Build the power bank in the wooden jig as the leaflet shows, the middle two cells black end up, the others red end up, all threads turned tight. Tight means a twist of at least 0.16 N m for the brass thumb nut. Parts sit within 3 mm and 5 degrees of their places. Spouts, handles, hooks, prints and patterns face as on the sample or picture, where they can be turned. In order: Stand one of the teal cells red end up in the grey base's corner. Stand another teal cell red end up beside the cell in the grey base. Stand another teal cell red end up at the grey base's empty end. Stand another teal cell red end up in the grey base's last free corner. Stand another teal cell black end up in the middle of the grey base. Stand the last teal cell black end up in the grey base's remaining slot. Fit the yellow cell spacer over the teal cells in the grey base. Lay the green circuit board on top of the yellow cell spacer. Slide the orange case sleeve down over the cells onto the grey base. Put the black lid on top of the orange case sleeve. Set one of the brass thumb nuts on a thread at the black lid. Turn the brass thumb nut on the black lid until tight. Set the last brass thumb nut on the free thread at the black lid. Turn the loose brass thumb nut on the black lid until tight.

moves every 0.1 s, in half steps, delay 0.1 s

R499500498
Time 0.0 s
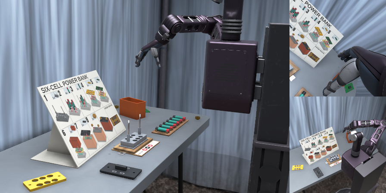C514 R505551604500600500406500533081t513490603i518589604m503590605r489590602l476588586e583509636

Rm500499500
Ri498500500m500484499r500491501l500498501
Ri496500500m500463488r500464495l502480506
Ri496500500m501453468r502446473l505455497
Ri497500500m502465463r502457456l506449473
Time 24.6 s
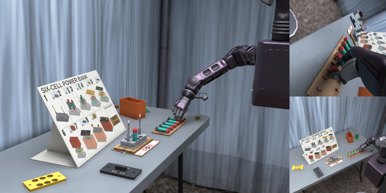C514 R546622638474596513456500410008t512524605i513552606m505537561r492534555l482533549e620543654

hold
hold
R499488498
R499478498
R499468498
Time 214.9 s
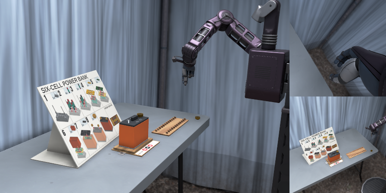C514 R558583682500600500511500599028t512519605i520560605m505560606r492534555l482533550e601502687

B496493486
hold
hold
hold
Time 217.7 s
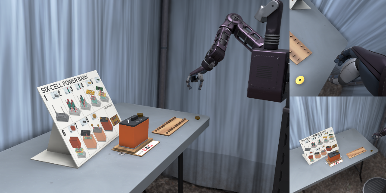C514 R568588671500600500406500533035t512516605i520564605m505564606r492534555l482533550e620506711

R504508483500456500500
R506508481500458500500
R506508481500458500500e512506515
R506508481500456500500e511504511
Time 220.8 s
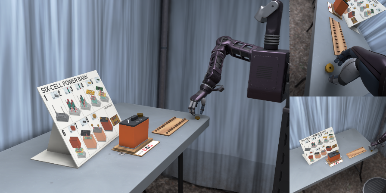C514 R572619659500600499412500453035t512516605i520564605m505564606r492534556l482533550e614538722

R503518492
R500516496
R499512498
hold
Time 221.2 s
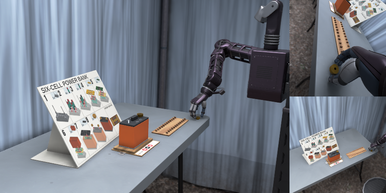C514 R572622658500600499412500453035t512516605i520564605m505564606r492534555l482533550e613542722

hold
Rt501507500i500495500m500494500
hold
Ri500495500m500494500
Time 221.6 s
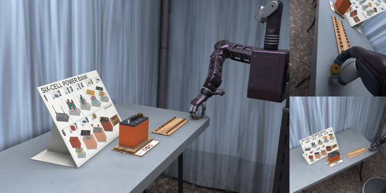C514 R572623658500600499412500453030t513519605i520561605m505561606r492534556l482533550e613542723

Rt500505500i500495500m500494500
Rt500505500i500495500m500494500
Rt499500500i500495500m500499500
Rt500504499i500499500m500498499
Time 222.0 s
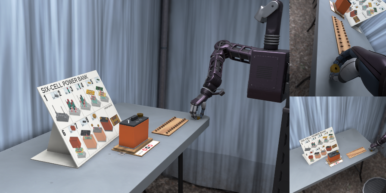C514 R572623658500600499412500453021t513523605i520556606m505555606r492534555l482533550e613542722

Rt501511497i500497499m500495498r500500498l500500499
Rt502516495i499495498m500493497l500500498
Rt501512497i499496499m500494498r500500497
Rt501512497i499494499m500493498l501500498
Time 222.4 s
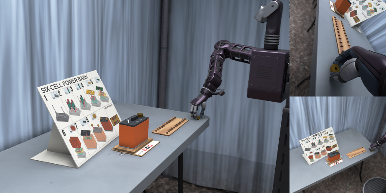C514 R572623658500600499412500453019t513524604i520556605m505555606r492534554l482533548e613542722

Rr500500498l501501498
Ri499493498m500493497r500500498
hold
Rt501513496r500500498l500500498
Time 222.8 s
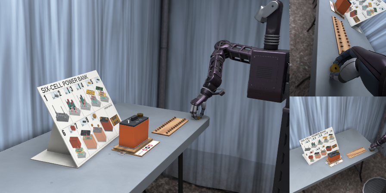C514 R572623658500600499412500453019t513524605i520556606m505555606r492534551l483534546e613542722

hold
R501490497t500512497i500495499m500495499r500500498l500500498
R501476497
R499454498
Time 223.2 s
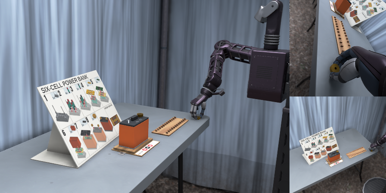C514 R572622658500600499412500453019t513524605i520556605m506555606r492534549l482534544e613541722

R499434496m499494498r499501498l500501499
R499418496
R501412497e520400480
R499408498t501513496i499493498m500493497r500501499l500501499e526394473
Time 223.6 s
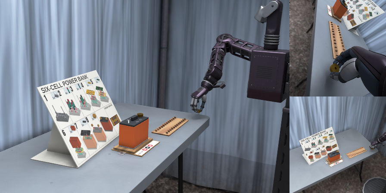C514 R572609658500600499412500453018t513524605i520556606m505555606r491535547l482535543e616526721

R501408497t501514496i499492498
R501412497t501516495m500492496
R499414498m500492497r500501500
R499424498
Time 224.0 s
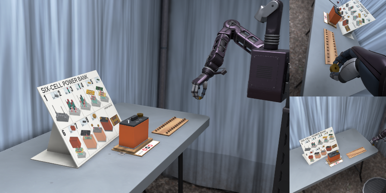C514 R572592658500600499412500453018t513524605i521556606m505554605r492536547l482535542e624507715

R499442496m500493497
R499464496
R499484498
hold
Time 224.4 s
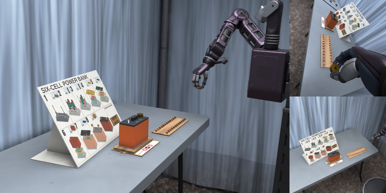C514 R572582658500600500412500453018t513525605i521556606m505554605r492536547l482535542e628498709

hold
R499500498
B500501501
B502506506
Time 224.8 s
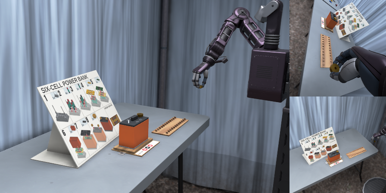C514 R572582658500600499412500453018t513525605i521556606m505554605r492536547l482535542e628498709

Rt502516495i498492497 B506515515
B510526527
B513537538
Rt501514496i499493498m500494498 B515547547
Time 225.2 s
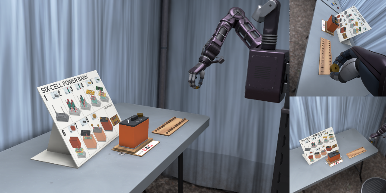C514 R564582649500600499415499448018t514524605i520556605m505554605r492536547l482535542e620498705

Rt501511497i499494499m500495499 B517554554
B518559560
B520564565
Rt500511497i499493498 B520566566
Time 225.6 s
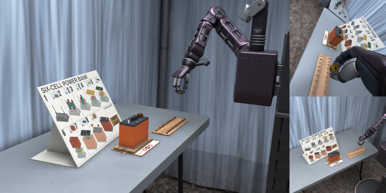C514 R542582618500600499424500435018t514524605i520556605m506554606r492536547l482535542e590498684

B520566566
B519563564
B519559560
B517553554
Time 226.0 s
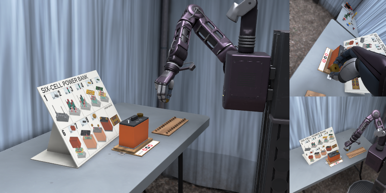C514 R521582574500600500440500420018t514524605i520556605m506554606r492536547l482535542e551498644

B515545546
B512535537
B509525526
B505514515
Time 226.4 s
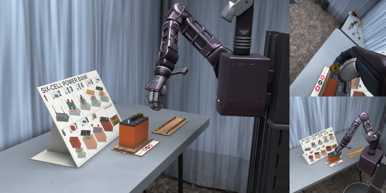C514 R514582548500600500449500414018t514524605i520556605m506554606r492536547l482535542e535498622

hold
hold
hold
hold
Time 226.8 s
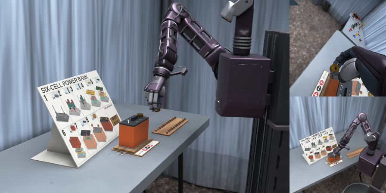C514 R514582547500600500450500414018t514524605i520556605m506554606r492536547l482535542e534498620

hold
hold
hold
hold
R494490500500502500500
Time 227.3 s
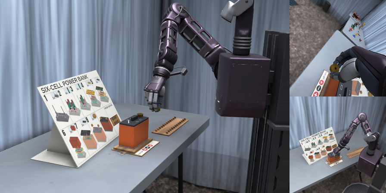C514 R513582547500600500450500414018t514524605i520556605m506554606r492536547l482535542e534498621

R484484502500504500500e508494503
R462490506500512500500e491516516
R438508513500518500500e472544528
R417520519500524500500e465552522
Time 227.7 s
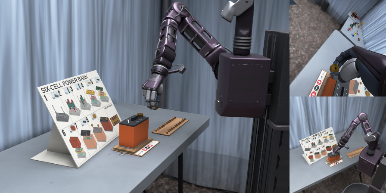C514 R510580548500600499447500415018t514524605i520556605m506554606r492536547l482535542e535498621

R410526522500524500500e463558521
R415528519500524500500t499513496m499494497e466550511
R429530516500520500500t499514496i499492498m499493497e471542502
R454530509500514500500t500516495e478534500
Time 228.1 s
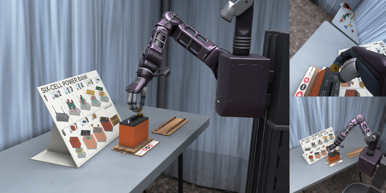C514 R492585552501600499433500426018t513524605i520556605m505554606r492536547l482535542e526510625

R477526502m500493497e482532503
R496516500t500513496i499493498m500494497e489522504
R501506497501502502500t500511497i499494498m500495498
hold
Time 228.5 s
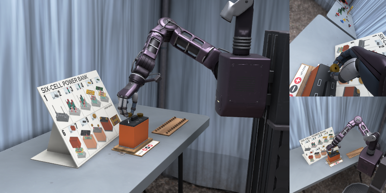C514 R488590553501600499430500429018t513524605i520556605m505554605r492536547l482535542e524514626

hold
hold
R502506499
R501512497
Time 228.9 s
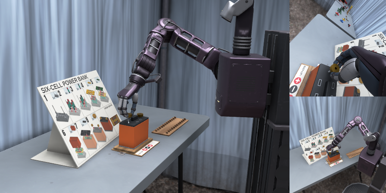C514 R488590553501600499429500429018t513524605i520556605m505554605r492536547l482535542e524515626

R501516497
R499512498
R501512497
R501510497
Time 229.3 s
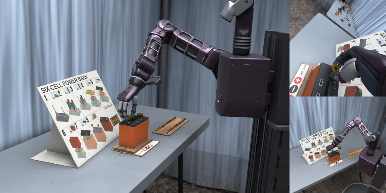C514 R487593553501600499429500429018t513524605i520556605m505554605r492536547l482535542e523517626

hold
hold
hold
R502504499
R501508497501498502500
